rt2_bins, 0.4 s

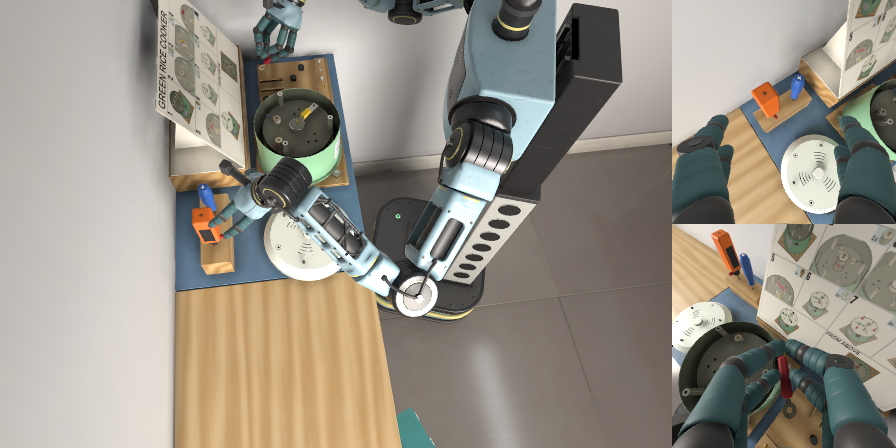R 564 -74 1058, 36 61 -71, 86 -51 0, 0, tips 19 -5 131, 19 8 131, -19 13 131, -19 -11 131. L 508 349 1079, 55 -16 -82, -27 -96 0, 112, tips 19 66 131, 19 -66 131, -19 -66 131, -19 66 131. Base. Camera 237 772 1971, 7 -42 -90, -98 -20 2

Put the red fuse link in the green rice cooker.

0 115 164 95 128 127 183 255 128 128 128 128 128 128 128 128 128 128 128 128 128 128 128 128 128 128 0 128 128 128 128 128 128 128 128 128 128 128 128 128 128 128
